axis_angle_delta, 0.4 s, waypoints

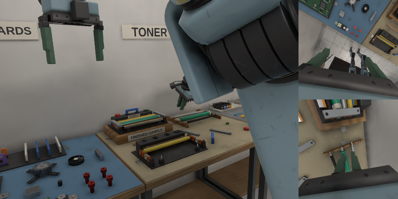R 607 -374 106, 45 -13 -89, 85 -24 46, 18. L 426 284 387, 0 0 -100, 0 -100 0, 110. Base. Camera -39 533 384, 68 -70 -21, -73 -69 -5

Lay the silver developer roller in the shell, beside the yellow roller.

right position: 0.0 -0.3 0.1; rotation: 0.37 0.85 0.37 0.1; gripper: 2.8
left position: 0.0 0.0 0.0
base: 0.0 0.0 0.0
